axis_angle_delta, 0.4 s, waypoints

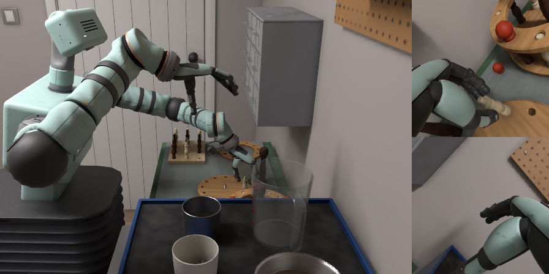R 496 -236 444, 42 8 -90, 89 17 43, 81, tips 13 -10 103, 18 89 104, 3 90 105. L 603 46 89, 0 0 -100, -98 19 0, 24, tips 12 -21 104, 20 -58 105, 6 -58 105. Base. Camera 484 -1071 710, -1 92 -39, 100 1 0

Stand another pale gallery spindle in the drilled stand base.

right position: 0.0 0.0 0.0; thumb: 0.0 0.0 0.0; index: 0.0 0.0 0.0; middle: 0.0 0.0 0.0
left position: -3.1 4.1 3.8; rotation: 0.03 -0.12 -0.99 0.9; gripper: 2.4; thumb: 0.0 0.0 0.0; index: 0.0 0.0 0.0; middle: 0.0 0.0 0.0
base: 0.0 0.0 0.0
